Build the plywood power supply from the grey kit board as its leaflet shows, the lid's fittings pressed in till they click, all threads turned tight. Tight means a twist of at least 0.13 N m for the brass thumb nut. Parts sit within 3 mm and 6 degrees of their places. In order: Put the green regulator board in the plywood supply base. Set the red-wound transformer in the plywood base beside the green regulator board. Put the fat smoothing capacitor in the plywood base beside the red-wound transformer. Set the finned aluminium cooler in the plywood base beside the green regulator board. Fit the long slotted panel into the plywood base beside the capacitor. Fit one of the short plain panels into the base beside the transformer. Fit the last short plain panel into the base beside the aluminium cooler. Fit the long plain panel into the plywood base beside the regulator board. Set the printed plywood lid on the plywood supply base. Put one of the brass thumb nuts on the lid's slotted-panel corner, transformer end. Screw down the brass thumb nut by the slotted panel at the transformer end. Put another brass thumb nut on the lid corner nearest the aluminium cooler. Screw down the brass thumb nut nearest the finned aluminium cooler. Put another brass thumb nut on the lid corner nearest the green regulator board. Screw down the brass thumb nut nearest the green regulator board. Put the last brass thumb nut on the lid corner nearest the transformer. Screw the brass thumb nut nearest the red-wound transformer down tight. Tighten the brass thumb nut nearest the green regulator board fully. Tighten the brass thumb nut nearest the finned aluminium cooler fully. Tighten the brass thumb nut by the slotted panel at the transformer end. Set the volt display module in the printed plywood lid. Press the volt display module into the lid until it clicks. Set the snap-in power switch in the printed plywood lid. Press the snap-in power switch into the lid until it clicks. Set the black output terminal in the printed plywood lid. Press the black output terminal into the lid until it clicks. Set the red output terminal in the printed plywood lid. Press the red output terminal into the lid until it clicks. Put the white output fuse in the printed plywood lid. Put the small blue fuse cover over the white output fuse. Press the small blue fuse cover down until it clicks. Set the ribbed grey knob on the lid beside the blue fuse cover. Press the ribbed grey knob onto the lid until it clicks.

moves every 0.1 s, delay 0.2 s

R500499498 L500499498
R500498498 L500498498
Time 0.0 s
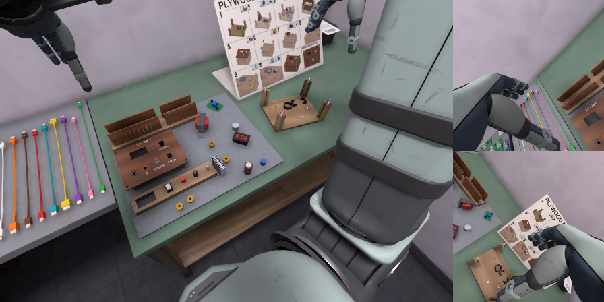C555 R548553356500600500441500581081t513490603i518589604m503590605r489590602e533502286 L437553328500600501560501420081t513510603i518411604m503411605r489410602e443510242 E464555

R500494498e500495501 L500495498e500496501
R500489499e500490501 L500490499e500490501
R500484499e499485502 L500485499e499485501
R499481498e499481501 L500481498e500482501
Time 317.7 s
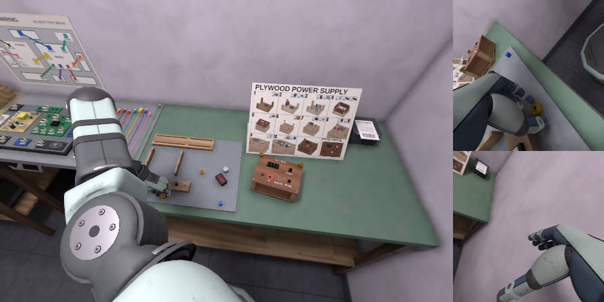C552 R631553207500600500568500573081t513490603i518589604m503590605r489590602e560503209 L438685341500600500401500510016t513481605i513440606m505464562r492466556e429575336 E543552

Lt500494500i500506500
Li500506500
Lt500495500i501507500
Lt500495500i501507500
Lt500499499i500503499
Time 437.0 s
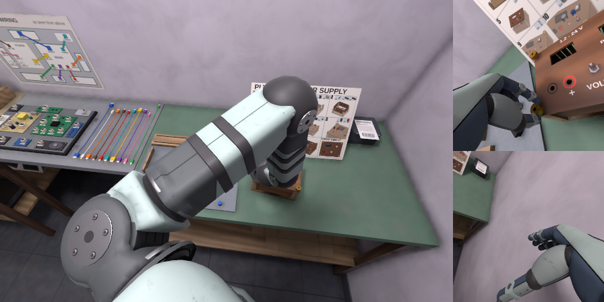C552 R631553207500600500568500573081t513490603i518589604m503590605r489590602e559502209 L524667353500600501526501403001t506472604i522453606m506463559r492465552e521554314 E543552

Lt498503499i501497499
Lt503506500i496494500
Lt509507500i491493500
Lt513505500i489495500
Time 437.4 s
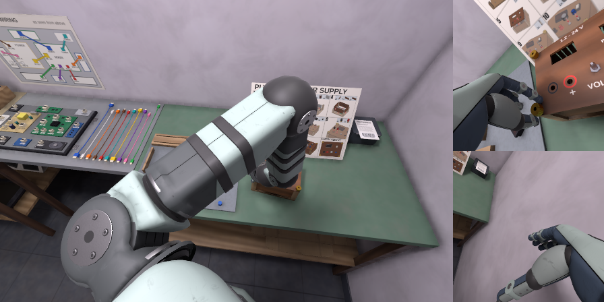C552 R631553207500600500568500573081t513490603i518589604m503590605r489590602e559502209 L524667353499600501526501403003t502473604i526452606m506463559r492465552e521554314 E543552

Lt510501499i491500499
Lt505494499i496506499
Lt502488498i500512497
Lt501486498i502514497
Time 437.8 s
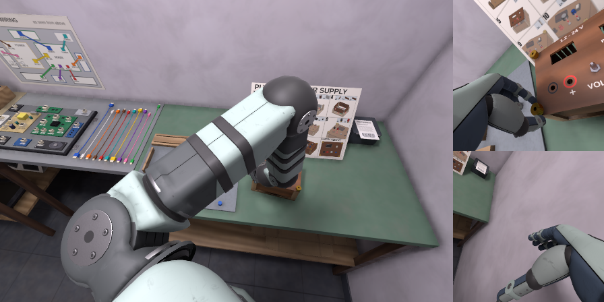C552 R631553207500600500568500573081t513490603i518589604m503590605r489590602e559502209 L524667353499600501526501403011t513478604i514446606m506463559r492465552e521554314 E543552

Lt498488497
Li502512496
Lt497488497i503512496
Li503513496
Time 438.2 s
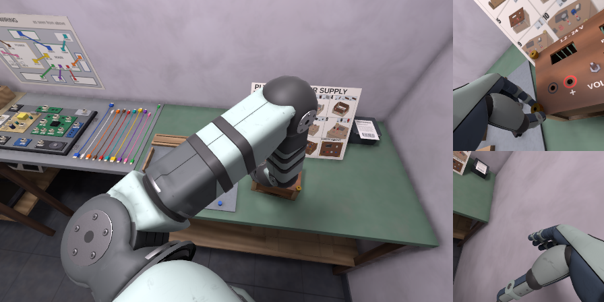C552 R631553207500600500568500573081t513490603i518589604m503590605r489590602e559502209 L524667353500600501526501403005t515474605i513450606m506463559r492465552e521554314 E543552

Lt498487497i503513496
Lt499486497
Lt500485497i502513496
Li501514496
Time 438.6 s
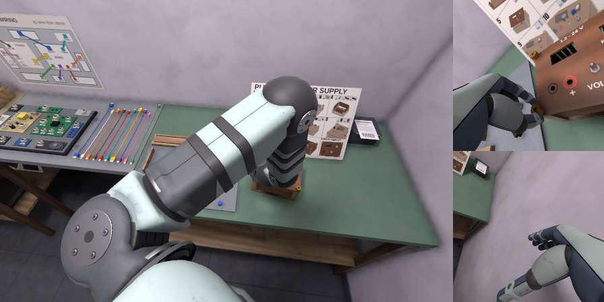C552 R631553207500600500568500573081t513490603i518589604m503590605r489590602e559502209 L524667353500600501526501403005t510474605i517451606m506463559r492465552e521554314 E543552

Lt502486497
Lt497499500i502501500
Lt495502500i503497500
Lt496503500
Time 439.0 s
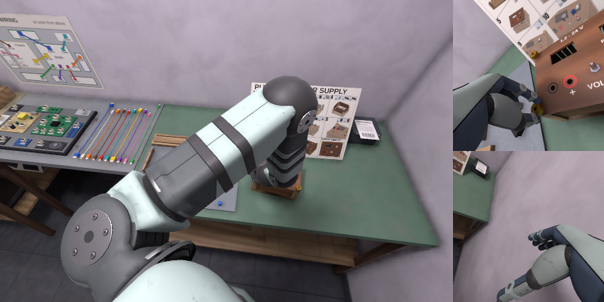C552 R631553207500600500568500573081t513490603i518589604m503590605r489590602e559502209 L524667353499600501526501403000t505471604i523454606m506463559r492465552e521554314 E543552

Lt501505500i499495500
Lt507507500i493494500
Lt512506500i489494500
Lt511503499i489497499
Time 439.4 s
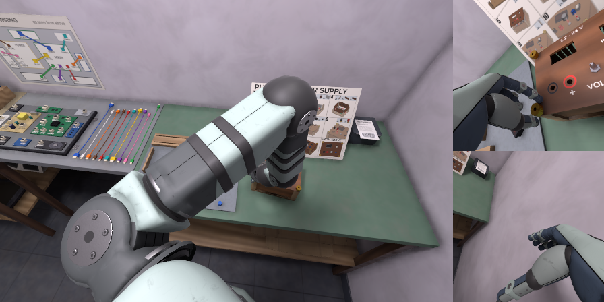C552 R631553207500600500568500573081t513490603i518589604m503590605r489590602e559502209 L524667353499600501526501403004t501473605i525451606m506463559r492465552e521554314 E543552

Lt507497499i494503499
Lt503490498i498510498
Lt501486498i501514497
Lt498488497i502513496
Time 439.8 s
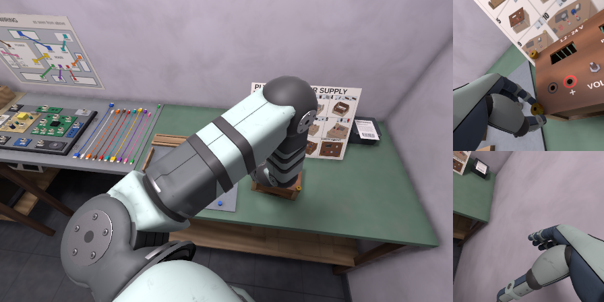C552 R631553207500600500568500573081t513490603i518589604m503590605r489590602e559502209 L524667353499600501526501403010t514478604i513446606m506463559r492465552e521554314 E543552

hold
Lt498488497i503512496
Li503513496
Lt498487497i503513496
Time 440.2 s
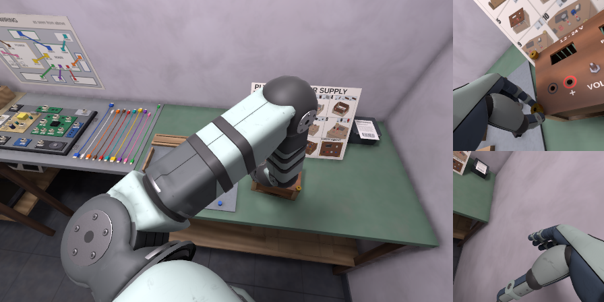C552 R631553207500600500568500573081t513490603i518589604m503590605r489590602e559502209 L524667353500600501526501403006t513474604i513450606m506463559r492465552e521554314 E543552

Lt499486497i503513496
Lt499486497
Lt500485497i501514496
hold
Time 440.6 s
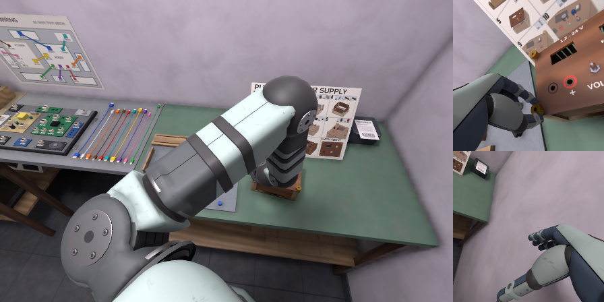C552 R631553207500600500568500573081t513490603i518589604m503590605r489590602e559502209 L524667353499600501526501403004t510474605i518451606m506463559r492465552e521554314 E543552

Lt497497499i503503499
Lt495500499i504500499
Lt495501499i504499499
Lt499503500i501497500
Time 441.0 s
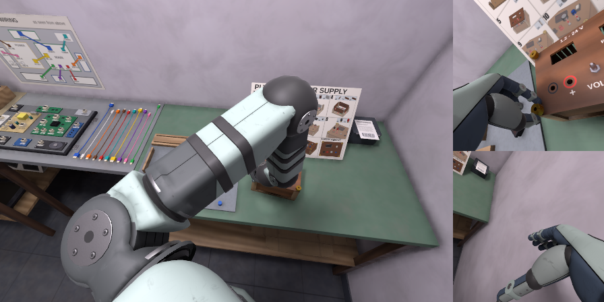C552 R631553207500600500568500573081t513490603i518589604m503590605r489590602e559502209 L524667353500600501526501403002t505472605i523453606m506463559r492465552e521554314 E543552

Lt505506500i496494500
Lt510507500i490494500
Lt512505500i488495500
Lt509500500i492500500
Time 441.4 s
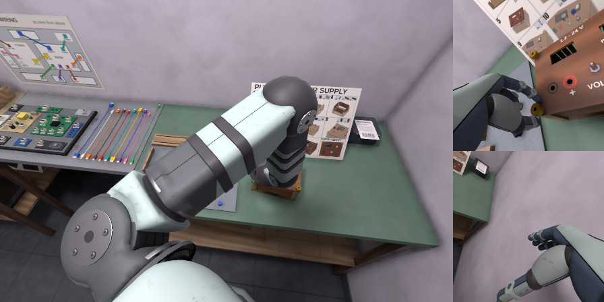C552 R631553207500600500568500573081t513490603i518589604m503590605r489590602e559502209 L524667353499600501526501403007t505475604i523449606m506463559r492465552e521554314 E543552

Lt504493499i497507499
Lt502487498i501514497
Lt501486497i502514496
Lt498488497
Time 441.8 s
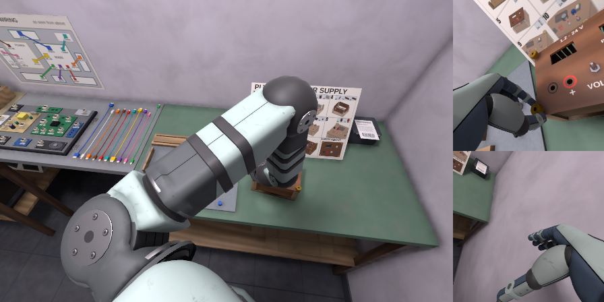C552 R631553207500600500568500573081t513490603i518589604m503590605r489590602e559502209 L524667353499600501526501403007t515476604i513449606m506463559r492465552e521554314 E543552

Li502512496
Lt498488497i503513496
Lt498487497
Lt498486497i503513496
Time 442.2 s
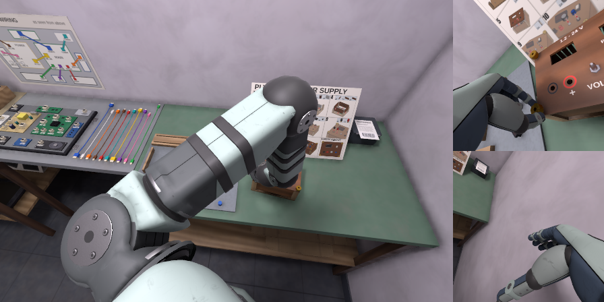C552 R631553207500600500568500573081t513490603i518589604m503590605r489590602e559502209 L524667353500600501526501403006t513474604i514450606m506463559r492465552e521554314 E543552

Lt498486497
Lt499485497i501514496
hold
hold
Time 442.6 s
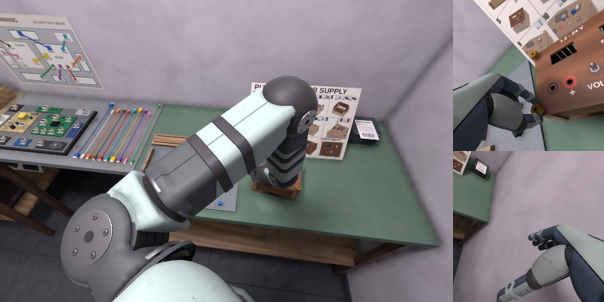C552 R631553207500600500568500573081t513490603i518589604m503590605r489590602e559502209 L524667353500600501526501403004t509473605i519451606m506463559r492465552e521554314 E543552

Lt496499499i504501499
Lt495501499i506499499
Lt496502499i504498499
Lt501505500i498495500
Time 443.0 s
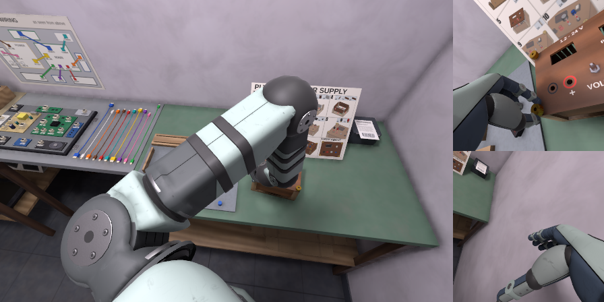C552 R631553207500600500568500573081t513490603i518589604m503590605r489590602e559502209 L524667353499600501526501403002t504472605i523452606m506463559r492465552e521554314 E543552

Lt508506500i492494500
Lt512506500i488495500
Lt511502500i491498500
Lt506496499i495504499
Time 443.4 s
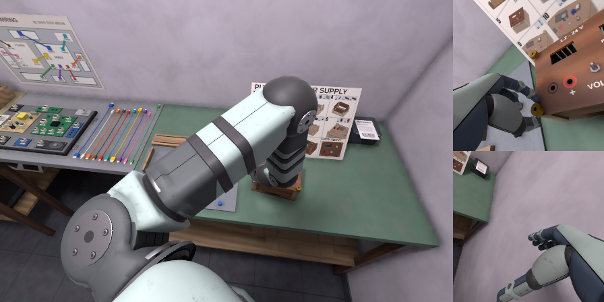C552 R631553207500600500568500573081t513490603i518589604m503590605r489590602e559502209 L524667353499600501526501403009t506477604i520447606m506463559r492465552e521554314 E543552

Lt503489498i500511498
Lt501486498i501515497
Lt498488498i502513497
hold
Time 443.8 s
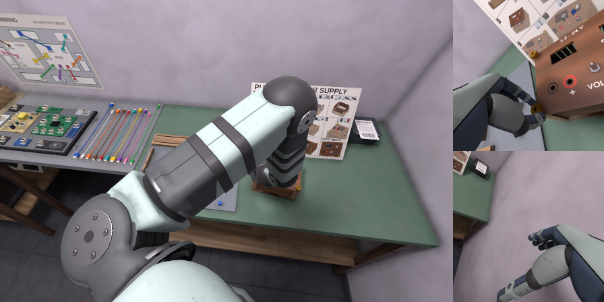C552 R631553207500600500568500573081t513490603i518589604m503590605r489590602e559502209 L524667353499600501526501403006t514475604i514449605m506463559r492465552e521554314 E543552

Lt498488497i503512496
Lt498487496i503513495
hold
Lt498486496i502513495
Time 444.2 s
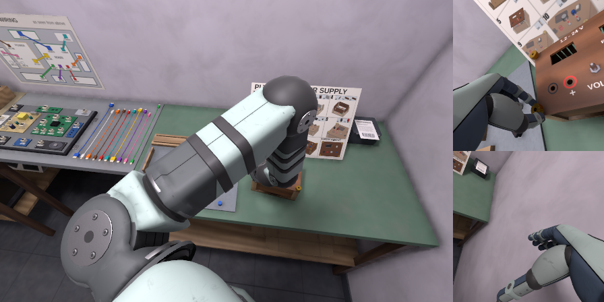C552 R631553207500600500568500573081t513490603i518589604m503590605r489590602e559502209 L524667353500600501526501403005t513474605i515450606m506463559r492465552e521554314 E543552

Lt499486497i501513496
Lt500485497i500513496
Li499513496
Lt497498500i503502500
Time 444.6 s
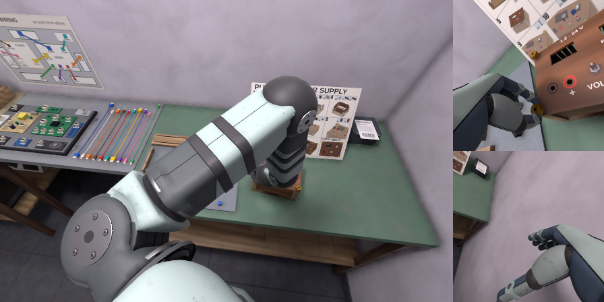C552 R631553207500600500568500573081t513490603i518589604m503590605r489590602e559502209 L524667353500600501526501403003t507473604i520452606m506463559r492465552e521554314 E543552

Lt495501500i504499500
Lt496502500i504498499
Lt500504500i500496499
Lt506506500i495494500
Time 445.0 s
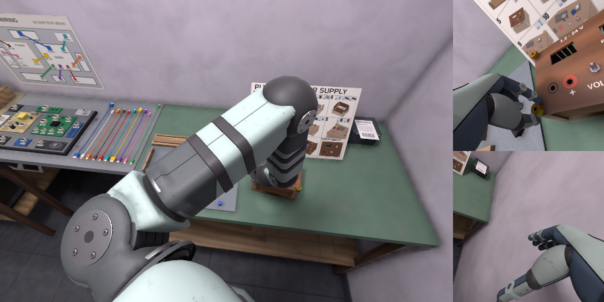C552 R631553207500600500568500573081t513490603i518589604m503590605r489590602e559502209 L524667353499600501526501403002t503472605i524452606m506463559r492465552e521554314 E543552

Lt511506500i489494500
Lt512504500i489496500
Lt508499499i493502499
Lt504492498i498509498
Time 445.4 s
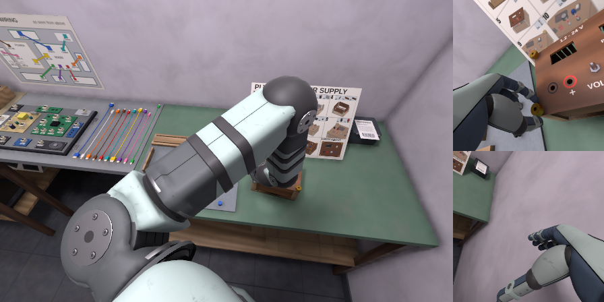C552 R631553207500600500568500573081t513490603i518589604m503590605r489590602e559502209 L524667353499600501526501403011t509478605i518446606m506463559r492465552e521554314 E543552

Lt501487497i501514497
Lt498487497i502514497
hold
Lt498488497
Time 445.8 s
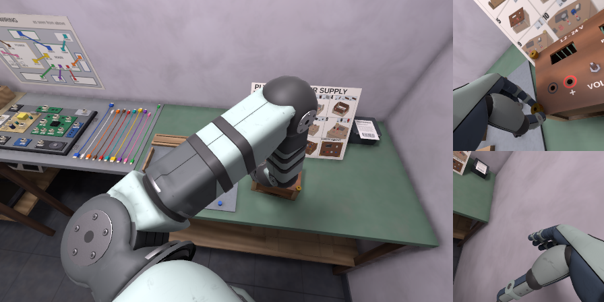C552 R631553207500600500568500573081t513490603i518589604m503590605r489590602e559502209 L524667353500600501526501403006t514475604i513450605m506463559r492465552e521554314 E543552

Li503512496
Lt498487497
Lt498486497i504513496
hold
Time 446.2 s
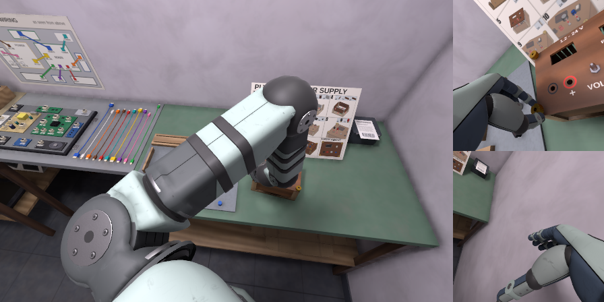C552 R631553207500600500568500573081t513490603i518589604m503590605r489590602e559502209 L524667353499600501526501403006t513474604i515450606m506463559r492465552e521554314 E543552

Lt499485497i501514496
hold
Lt496497500i502503500
Lt496499500i504500499
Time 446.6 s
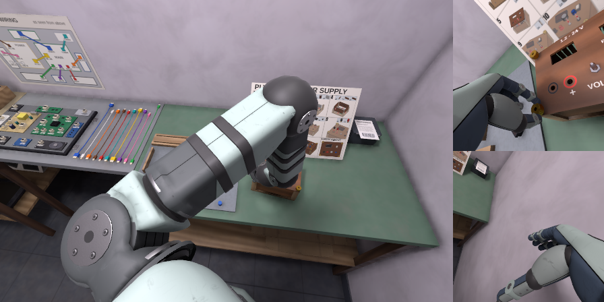C552 R631553207500600500568500573081t513490603i518589604m503590605r489590602e559502209 L524667353500600501526501403003t507473605i521452607m506463559r492465552e521554314 E543552

Lt495501500i505499499
Lt498503499i502497499
Lt503505500i497495500
Lt509506500i491494500
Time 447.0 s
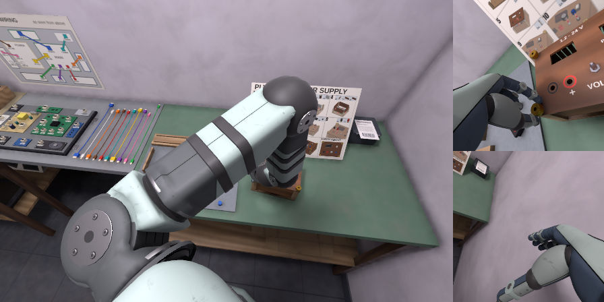C552 R631553207500600500568500573081t513490603i518589604m503590605r489590602e559502209 L524667353499600501526501403002t502472605i525452606m506463559r492465552e521554314 E543552

Lt512505500i488495500
Lt510501500i491499500
L499500500t505495499i496506499
Lt502488497i500513497
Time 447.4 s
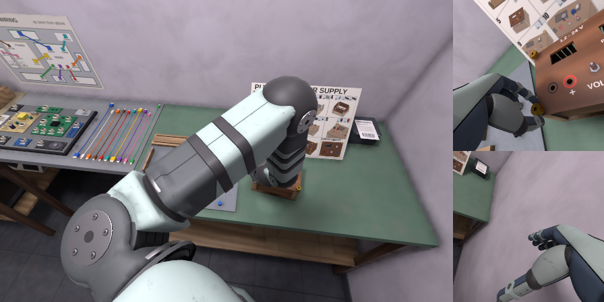C552 R631553207500600500568500573081t513490603i518589604m503590605r489590602e559502209 L524667353499600501526501403011t511478605i516446606m506463559r492465552e521554314 E543552

Lt501486497i502515497
Lt498488497i502513496
hold
Lt498488497i503512496
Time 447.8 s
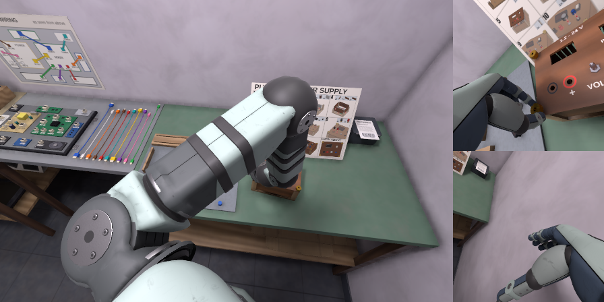C552 R631553207500600500568500573081t513490603i518589604m503590605r489590602e559502209 L524668353499600501526501403006t514475604i513450606m506463559r492465552e521554314 E543552

Lt498487497
Lt498486497i504513496
hold
Lt499485497
Li500514495
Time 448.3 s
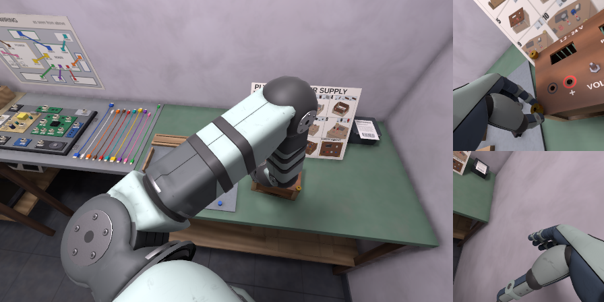C552 R631553207500600500568500573081t513490603i518589604m503590605r489590602e559502209 L524667353500600501526501403005t511474605i516450606m506463559r492465552e521554314 E543552

hold
Lt496498499i503502499
Lt495501500i503498500
Lt497503500i503497500
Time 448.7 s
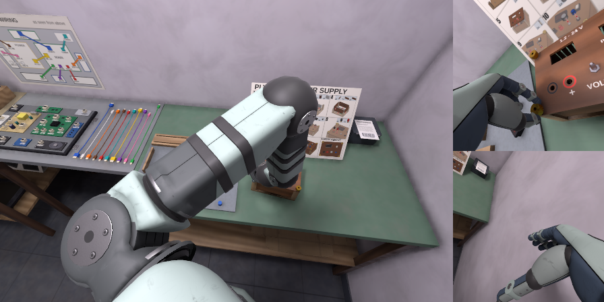C552 R631553207500600500568500573081t513490603i518589604m503590605r489590602e559502209 L524667353499600501526501403001t505471605i523453606m506463559r492465552e521554314 E543552

Lt501505500i499495500
Lt507506500i493494500
Lt512506500i489494500
Lt511503500i489498500
